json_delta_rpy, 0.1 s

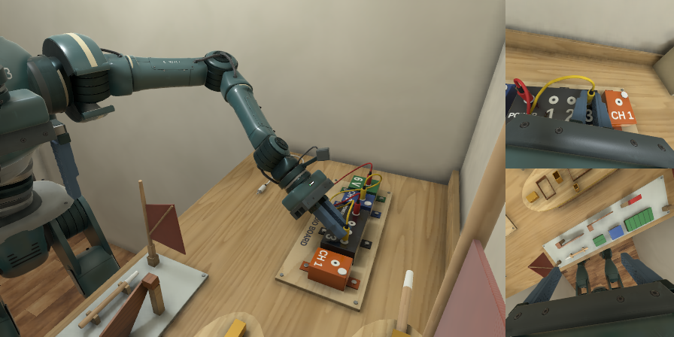R 415 -26 292, 0 0 -100, 0 -100 0, 110. L 584 437 71, 83 7 -55, 9 -100 1, 12. Base. Camera 815 -73 516, -59 64 -49, 74 68 -1

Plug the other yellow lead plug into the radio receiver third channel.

{"left": {"position": {"x": 0.1, "y": 0.0, "z": -2.0}, "grip": 0.00}}
